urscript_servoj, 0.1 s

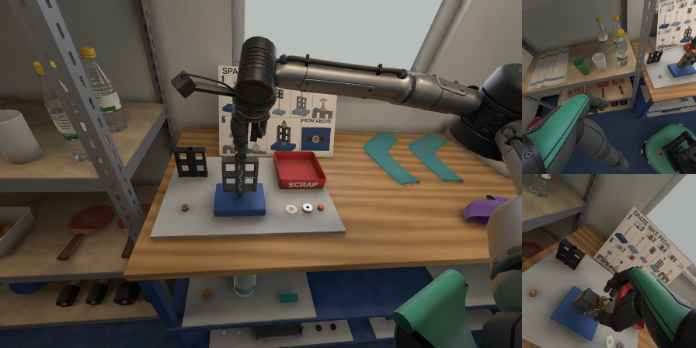R joints 117 58 -99 118 66 -86 82, 518 -211 1017, -1 0 -100, 93 -38 -1, 34, tips 15 22 125, 24 72 125, 6 71 125, -10 40 66, -21 39 60. L joints 92 71 -33 96 102 -115 32, 401 346 1208, -31 -29 -91, -95 13 29, 96, tips 15 12 123, 21 -106 124, 4 -106 125, -13 -107 122, -28 -104 102. Torso joints 226. Base. Head -28 32. Camera 144 -42 1287, 67 -40 -63, -47 -88 7
servoj([2.0444, 1.0102, -1.7231, 2.0536, 1.1506, -1.5053, 1.4308]) # right
rq_move(164) # right
set_thumb([0.015, 0.022, 0.125]) # right
set_index([0.024, 0.072, 0.125]) # right
set_middle([0.006, 0.071, 0.125]) # right
set_ring([-0.010, 0.040, 0.066]) # right
set_little([-0.021, 0.039, 0.060]) # right
servoj([1.6095, 1.2354, -0.5801, 1.6709, 1.7887, -2.0154, 0.5636]) # left
rq_move(0) # left
set_thumb([0.015, 0.012, 0.123]) # left
set_index([0.021, -0.106, 0.124]) # left
set_middle([0.004, -0.106, 0.125]) # left
set_ring([-0.013, -0.107, 0.122]) # left
set_little([-0.028, -0.104, 0.102]) # left
set_torso([0.226])
set_base([0.000, 0.000, 0.0000])
set_head([-0.4901, 0.5514])

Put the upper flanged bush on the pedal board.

servoj([2.0432, 1.0115, -1.7379, 2.0597, 1.1406, -1.4924, 1.4420]) # right
rq_move(184) # right
set_thumb([0.015, 0.026, 0.124]) # right
set_index([0.024, 0.068, 0.125]) # right
set_middle([0.006, 0.066, 0.125]) # right
set_base([0.000, 0.000, 0.0003])
